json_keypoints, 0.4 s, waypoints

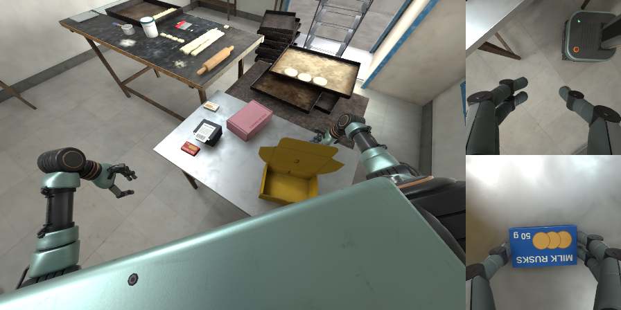R 441 -574 20, 15 16 -97, 73 -68 0, 86, tips 0 -52 146, 12 52 147, -12 52 147. L 440 320 132, 0 -23 -97, -100 0 0, 44, tips 0 31 146, 12 -30 147, -12 -30 147. Base. Camera 118 -19 736, 49 -14 -86, -28 -96 0
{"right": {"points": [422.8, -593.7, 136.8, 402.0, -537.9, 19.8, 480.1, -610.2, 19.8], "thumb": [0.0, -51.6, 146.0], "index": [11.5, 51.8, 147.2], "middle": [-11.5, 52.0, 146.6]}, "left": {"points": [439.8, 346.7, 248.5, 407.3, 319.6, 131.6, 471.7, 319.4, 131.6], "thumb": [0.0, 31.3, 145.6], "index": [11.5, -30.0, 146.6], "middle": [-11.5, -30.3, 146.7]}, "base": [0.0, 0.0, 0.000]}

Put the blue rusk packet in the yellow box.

{"right": {"points": [423.1, -594.3, 226.6, 407.6, -543.3, 109.7, 474.7, -605.4, 109.5], "thumb": [0.0, -40.4, 146.0], "index": [11.5, 43.4, 147.4], "middle": [-11.5, 44.5, 147.0]}, "left": {"points": [439.7, 346.5, 248.7, 407.1, 319.5, 131.8, 471.7, 319.2, 131.7], "thumb": [0.0, 31.6, 145.6], "index": [11.5, -30.4, 146.7], "middle": [-11.5, -30.4, 146.8]}, "base": [-0.3, 0.0, 0.000]}
